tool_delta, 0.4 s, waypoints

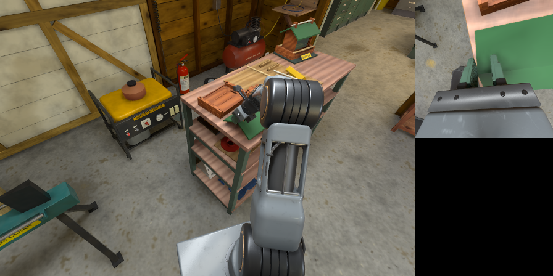R 136 578 642, -32 88 36, 76 0 65, 27. Base. Head -16 48. Camera 1524, 0 74 67, 100 0 0

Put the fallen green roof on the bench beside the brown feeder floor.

R498500503499500500473
